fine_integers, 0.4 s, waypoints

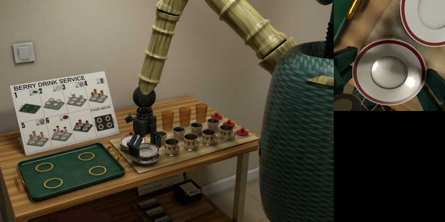R 618 -321 54, 1 0 -100, -51 -86 -1, 108. Base. Camera 269 997 809, 18 -90 -39, -98 -19 0
61828,-32133,5383,-30268,8238,-89,10783,0,0,0

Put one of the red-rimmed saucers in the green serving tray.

66653,-30763,10017,-29644,10233,-148,10192,9,0,3
